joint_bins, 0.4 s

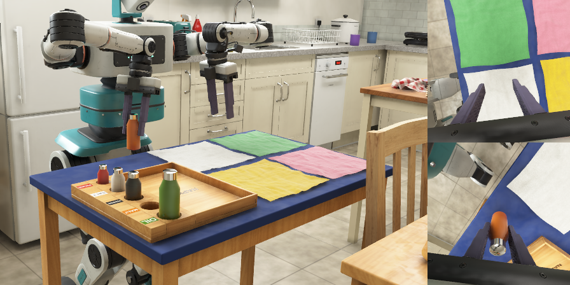R joints 107 25 -98 135 -82 93 -10, 285 -125 91, 12 -22 -97, 88 48 0, 40. L joints 103 34 -90 114 101 -102 -12, 383 153 134, 1 17 -98, 100 -2 0, 64. Torso joints 240. Base. Camera 1566 -1006 480, -70 67 -26, 68 73 3

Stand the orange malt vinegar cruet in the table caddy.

143 132 149 122 157 141 119 69 128 128 128 128 128 128 128 127 128 128 128 128
